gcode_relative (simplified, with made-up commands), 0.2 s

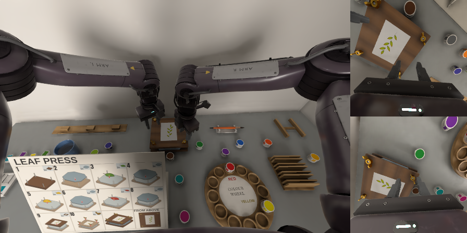R 480 -69 107, 0 0 -100, -89 -45 0, 42. L 543 77 109, 2 1 -100, -46 89 1, 42. Base. Camera 135 -5 600, 68 -4 -74, -6 -100 0

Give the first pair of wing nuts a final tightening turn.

T1 G91 G1 X-12.8 Y0.3 Z-2.5 A0.1 B-0.1 C1.8 S42.2
T2 G91 G1 X41.7 Y-0.1 Z-1.6 A0.9 B-1.4 C5.3 S42.3
